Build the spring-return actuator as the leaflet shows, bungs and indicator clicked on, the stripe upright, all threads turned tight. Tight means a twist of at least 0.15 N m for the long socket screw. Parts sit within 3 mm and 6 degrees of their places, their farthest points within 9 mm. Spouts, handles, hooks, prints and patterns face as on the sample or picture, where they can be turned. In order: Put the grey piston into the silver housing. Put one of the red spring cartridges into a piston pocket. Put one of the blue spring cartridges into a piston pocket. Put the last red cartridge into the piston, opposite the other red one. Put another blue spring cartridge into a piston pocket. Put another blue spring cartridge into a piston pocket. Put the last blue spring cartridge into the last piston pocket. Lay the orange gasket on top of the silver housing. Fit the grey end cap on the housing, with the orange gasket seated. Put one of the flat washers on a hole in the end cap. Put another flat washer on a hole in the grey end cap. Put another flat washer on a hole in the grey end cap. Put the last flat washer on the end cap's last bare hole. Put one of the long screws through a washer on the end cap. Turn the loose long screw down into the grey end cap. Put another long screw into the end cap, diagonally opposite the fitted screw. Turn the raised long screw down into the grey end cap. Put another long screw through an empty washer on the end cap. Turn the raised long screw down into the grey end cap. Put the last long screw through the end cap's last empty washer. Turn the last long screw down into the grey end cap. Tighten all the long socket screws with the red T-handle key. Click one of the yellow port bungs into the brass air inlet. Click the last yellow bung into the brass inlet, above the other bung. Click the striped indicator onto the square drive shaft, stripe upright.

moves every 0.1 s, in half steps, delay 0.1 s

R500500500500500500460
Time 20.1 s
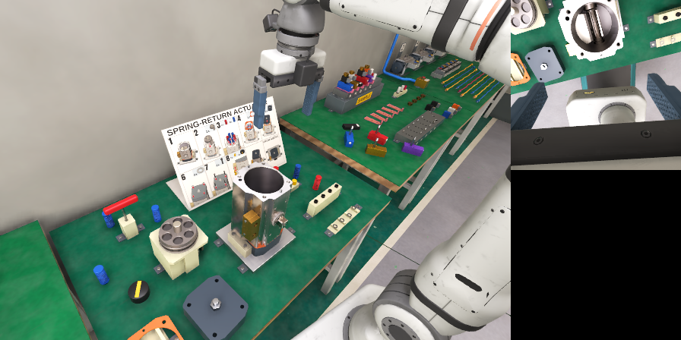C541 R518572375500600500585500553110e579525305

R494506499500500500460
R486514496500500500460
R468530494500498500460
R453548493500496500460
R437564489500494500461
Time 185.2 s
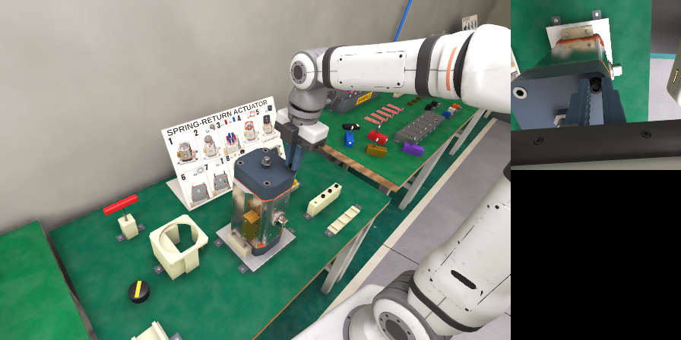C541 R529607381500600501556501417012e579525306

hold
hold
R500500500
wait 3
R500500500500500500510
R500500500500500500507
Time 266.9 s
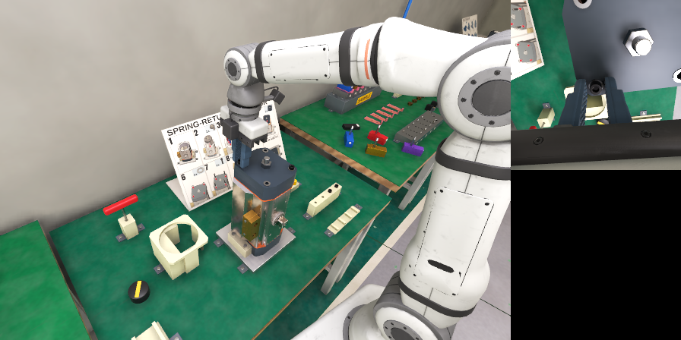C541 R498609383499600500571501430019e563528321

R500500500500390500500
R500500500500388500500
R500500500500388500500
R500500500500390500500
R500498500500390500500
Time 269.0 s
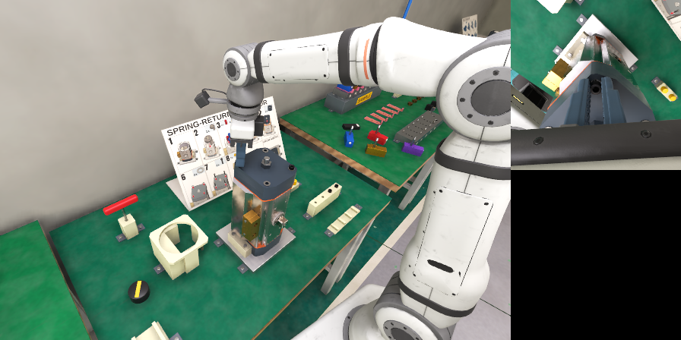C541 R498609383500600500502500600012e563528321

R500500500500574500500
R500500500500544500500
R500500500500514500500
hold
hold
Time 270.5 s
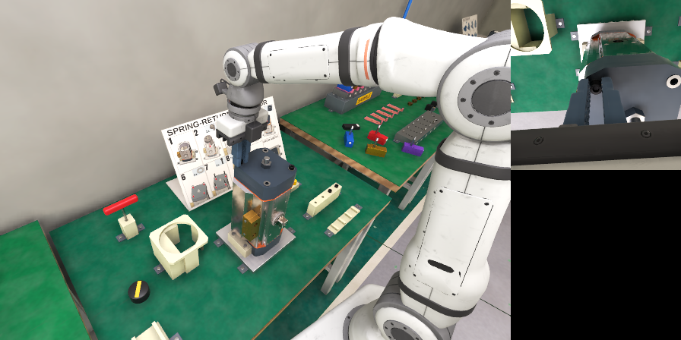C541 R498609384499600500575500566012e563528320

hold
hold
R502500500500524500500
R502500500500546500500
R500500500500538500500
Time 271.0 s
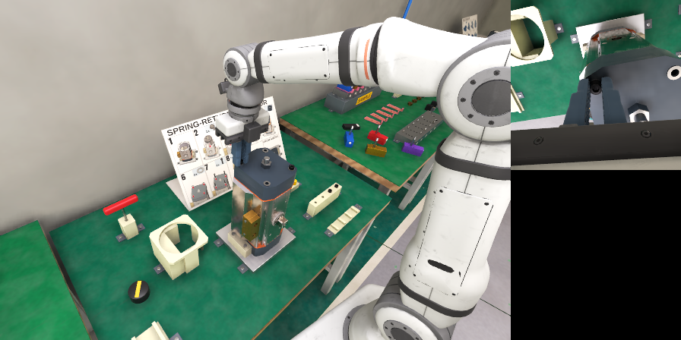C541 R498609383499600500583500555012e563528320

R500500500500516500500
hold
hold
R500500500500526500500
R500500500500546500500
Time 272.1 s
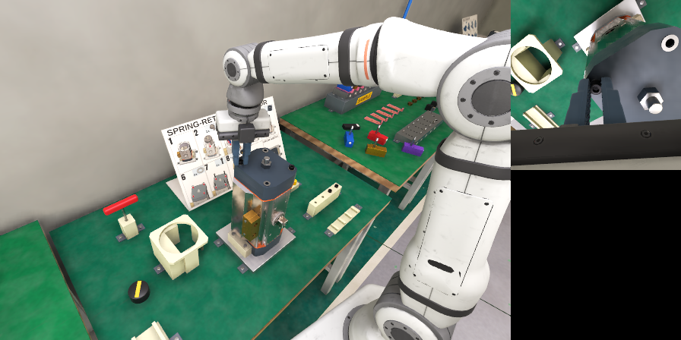C541 R498609384500600501597500524011e563528320

hold
hold
R500496500
R502484498
R504470500500498500500
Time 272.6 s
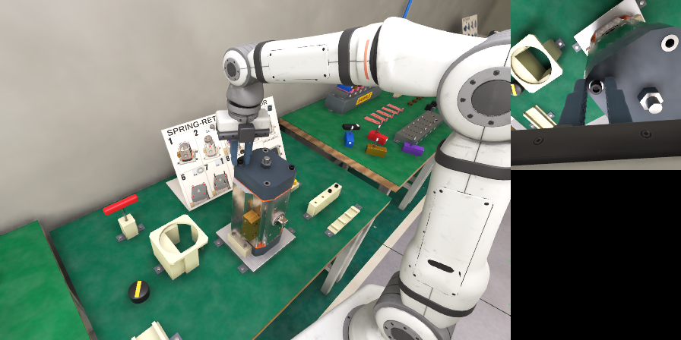C541 R498608384500600501597500524019e563528321

R515450508500492500500
R530438515500484500506
R559452531500476500500
R584480542500472500500
R597508549500470500500
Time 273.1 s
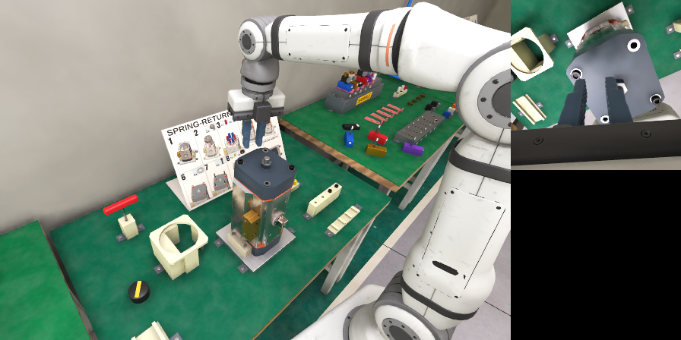C541 R507597388499600501593500536024e567527318

R597524549500468500500
R595534549500466498500
R595542549500464498500
R593548547500462498500
R591550546500462500500
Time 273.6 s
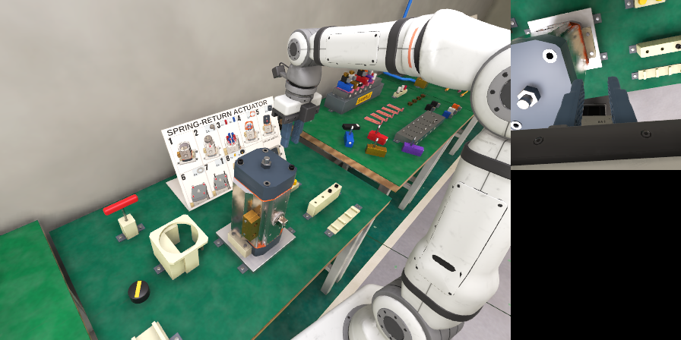C541 R531604400499600500579501562025e572526318

R589552546502462500500
R589556546502462498500
R588560544502462498500
R584566542500462498500
R580570539500462498500
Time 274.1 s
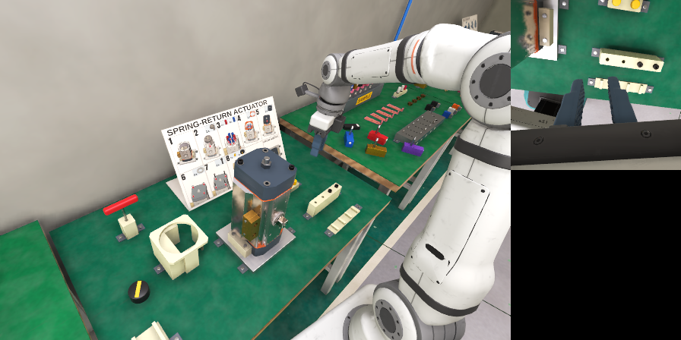C541 R554619411499600500554500584025e574527325

R576576539500462498500
R568582536500464500500
R563588533502466500500
R553594528502468498500
R544596521502470498500
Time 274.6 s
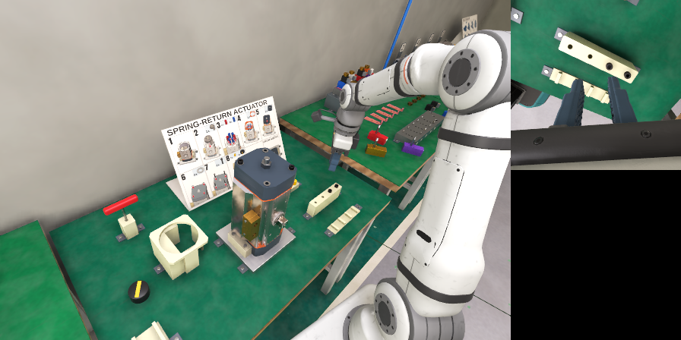C541 R572639421499600500525500597025e577531339

R530592515500474498500
R519580510500478500500
R508558503500486500500
R502538500502492500500
R500516500
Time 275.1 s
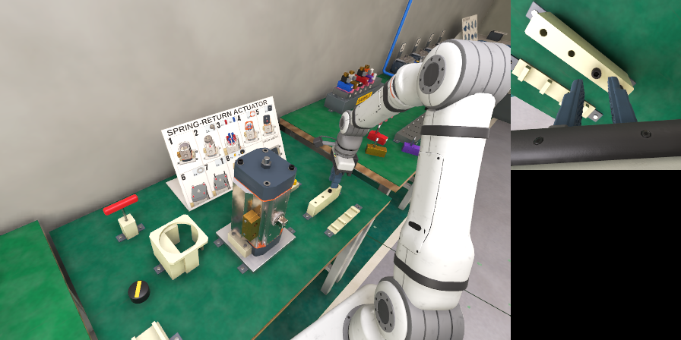C541 R578659423500600500507500600025e579538354

hold
hold
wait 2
R500508500
R500516500
R500528500
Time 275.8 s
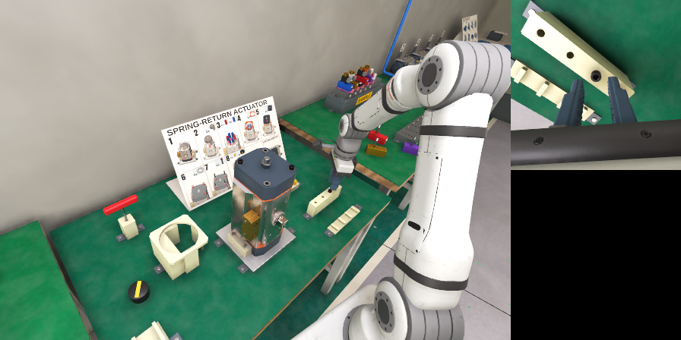C541 R578660423500600501506499600025e578539355

R500532500
R500528500
R500520500
hold
hold
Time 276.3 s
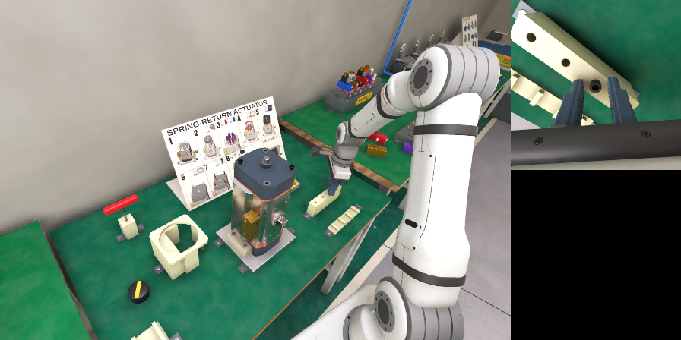C541 R578668424500600501506499600025e578541359

R500500500
R500500500500500500482
hold
hold
hold
hold
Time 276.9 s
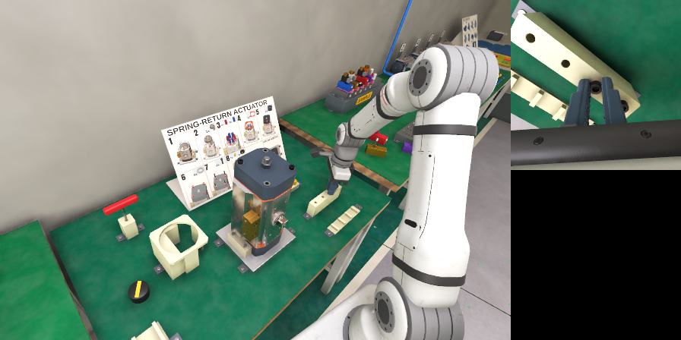C541 R578668424500600501506499600012e578541360

hold
R500492500
R500478500
R500456500
R500438498
R496424498498496500500
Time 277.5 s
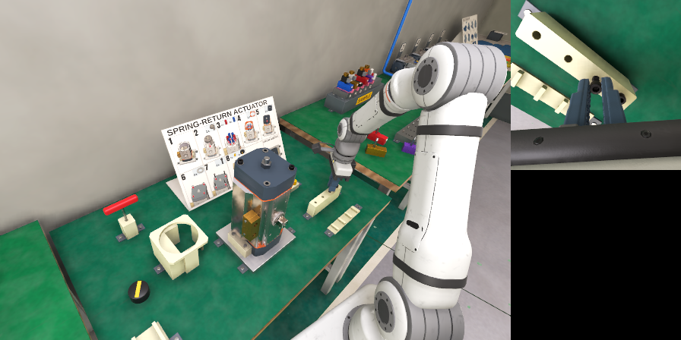C541 R578662424500600501506499600012e578540357

R490416497498488500500
R477410491500478500500
R460408483500470500500
R446410478500464500500
R440418475500460500500
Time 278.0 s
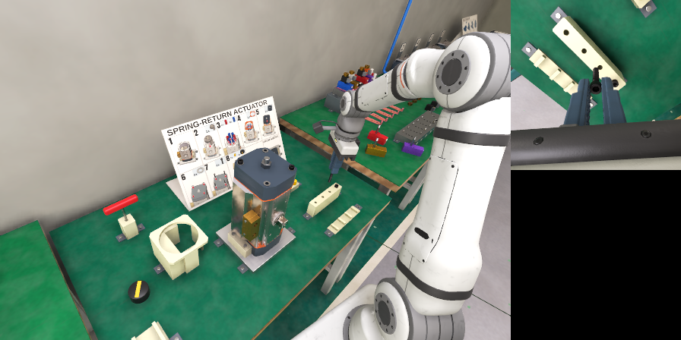C541 R572640421500600501489499599012e577533343

R438426475500460500500
R438430475500460500500
R438436475500460502500
R438440475498460502500
R438440475498462500500
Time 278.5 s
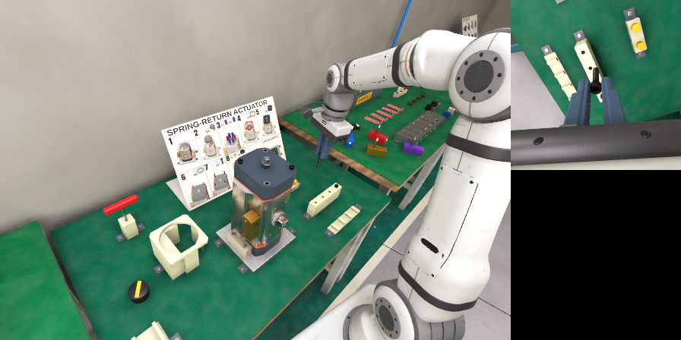C541 R556622415500600501455499589012e574529331

R436442475500462500500
R437442473500460502500
R437442473500460502500
R434442475500462500500
R433442472500462500500
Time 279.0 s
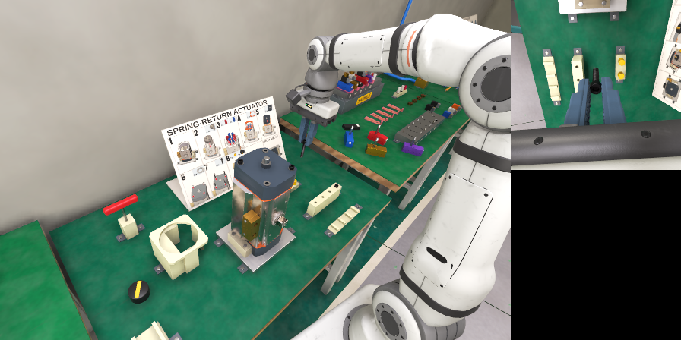C541 R540607408500600501427499568012e572527324

R429440472500460500500
R425438469500460502500
R425442469498464500500
R429450470498468500500
R442470477500476500500
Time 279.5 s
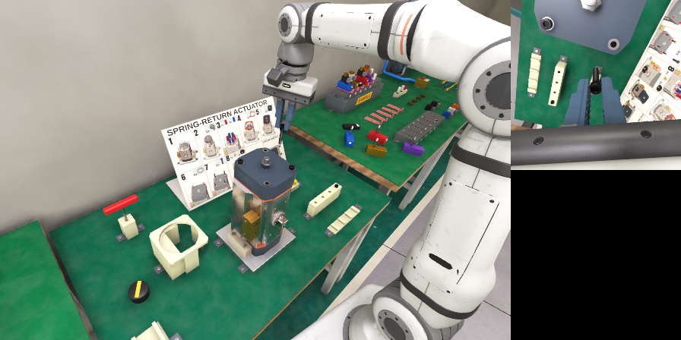C541 R521592400500600500409500541012e570527321

R460492483500484502500
R479506492500492502500
hold
hold
hold
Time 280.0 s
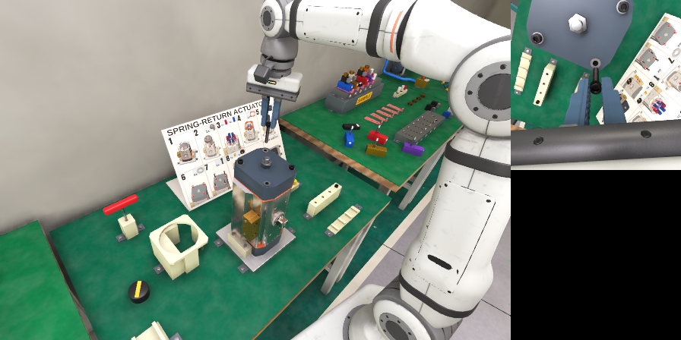C541 R514590398499600500405499531012e568527321

R502510500
R502520500
R500524502
R500522502
R500520500
R500516500
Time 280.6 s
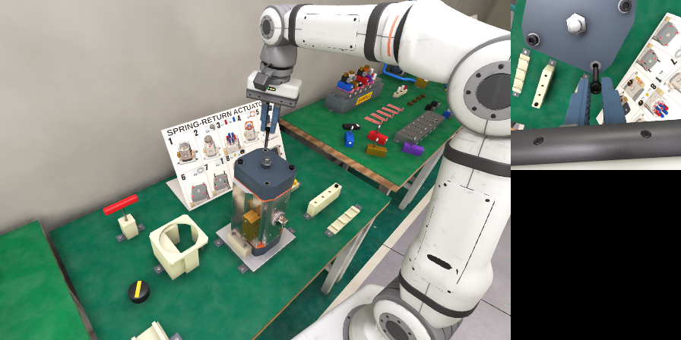C541 R514595398500600500405499531012e567527322

R500512500
R500512500
hold
hold
hold
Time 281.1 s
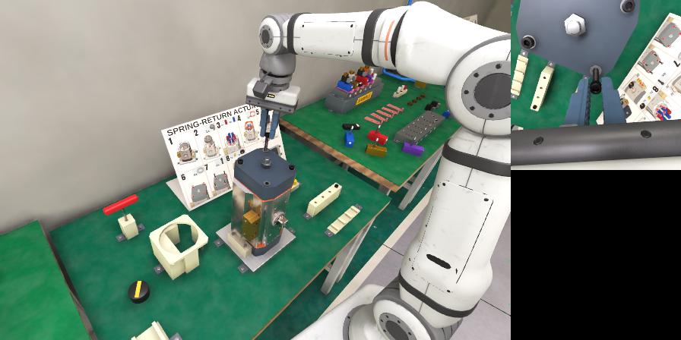C541 R514598398500600500405499531012e567527322

R500508500
R500520500
R500532500
R500536500
R500530500
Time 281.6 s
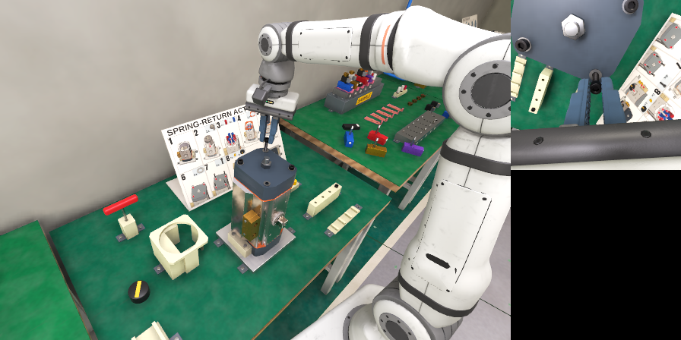C541 R514603398500600500405499531012e567528323

R500522500
R500514500
R500512500500506500500
R500508500500542500500
R500504500500584500500
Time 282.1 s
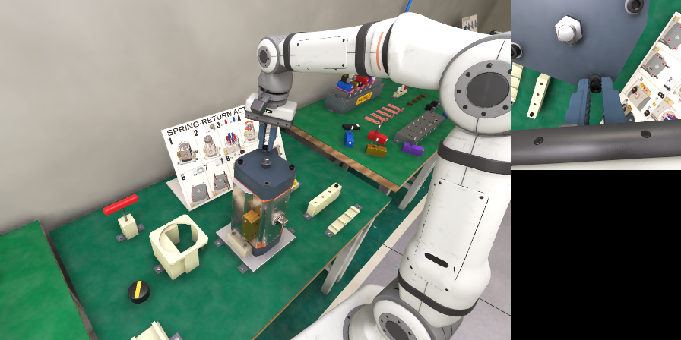C541 R514608398500600500406499535012e566528324

R500502500500606500500
R500502500500610500500
R500502500500612500500
R500502500500612500500
R500502502500612500500
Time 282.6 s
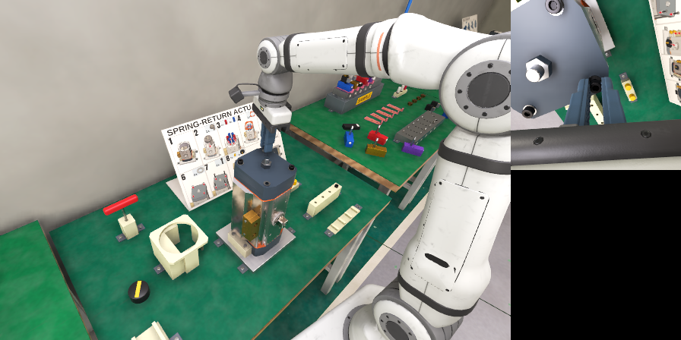C541 R514608398500600501471499596012e566528323

R500502502500612500500
R500502502500612500500
R500502502500610500500
R500502504500610500500
R500502504500612500500
